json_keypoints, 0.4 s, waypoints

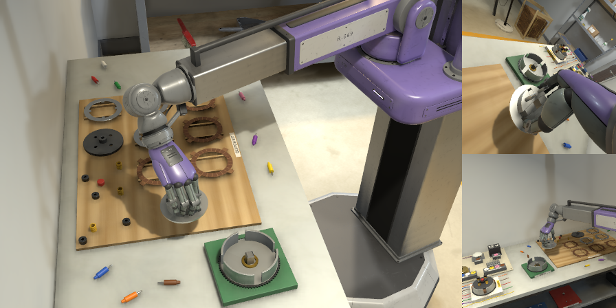R 700 169 966, 0 0 -100, -22 97 -1, 70, tips 16 5 123, 21 89 123, 4 90 123, -13 82 119, -28 83 106. Base. Camera 977 973 1847, -32 -67 -67, -90 43 0
{"arm": {"points": [700.1, 169.5, 1086.3, 710.5, 125.3, 966.5, 690.5, 212.6, 966.0], "thumb": [16.3, 4.8, 123.0], "index": [21.4, 89.1, 122.7], "middle": [4.0, 89.5, 123.2], "ring": [-12.5, 82.0, 119.2], "little": [-28.1, 83.2, 105.9]}, "base": [0.0, 0.0, 0.000]}

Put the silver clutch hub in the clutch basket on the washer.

{"arm": {"points": [629.6, 305.4, 1085.9, 640.3, 270.0, 965.8, 619.3, 341.6, 966.0], "thumb": [16.6, 43.8, 114.0], "index": [20.2, 63.4, 121.8], "middle": [4.0, 77.0, 122.0], "ring": [-11.7, 77.5, 118.8]}, "base": [-0.1, 0.1, 0.000]}
